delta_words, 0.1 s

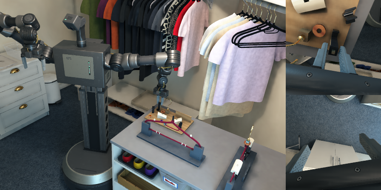R -630 650 1394, 0 100 0, 99 0 -17, 110. L 180 1032 1653, 0 100 0, -82 0 57, 26. Base. Camera 1111, 2 51 86, 100 -4 0

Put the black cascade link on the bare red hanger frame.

R right 0 L right 0 close 26 B500500500
